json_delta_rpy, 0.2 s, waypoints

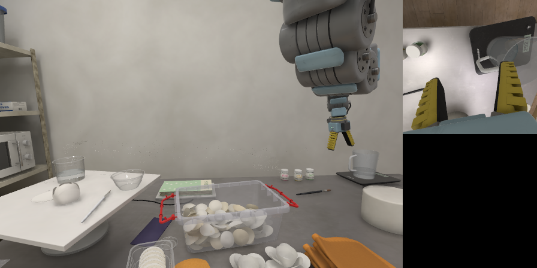R 741 -346 173, 0 -12 -99, 34 -93 12, 88. Base. Camera -364 182 410, 98 16 -14, 16 -99 -4

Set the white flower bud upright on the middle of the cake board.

{"arm": {"position": {"x": 5.6, "y": 51.5, "z": -6.0}, "rotation": {"roll": 1.3, "pitch": 2.6, "yaw": 0.0}, "grip": 0.99}, "base": {"forward": 0.2, "left": -0.1, "turn_left": 0.0}}
